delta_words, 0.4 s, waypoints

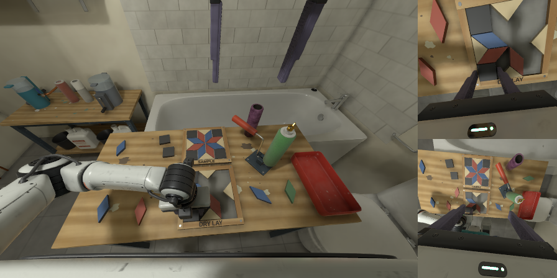R 83 134 285, 0 100 0, 100 0 0, 128. L -63 536 118, 0 100 0, 100 0 8, 59. Base. Head 0 50. Camera 564, 0 77 64, 100 0 0

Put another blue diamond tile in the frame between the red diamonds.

R right 0 L left 4 up 8 tipaway 0 open 9 E500499
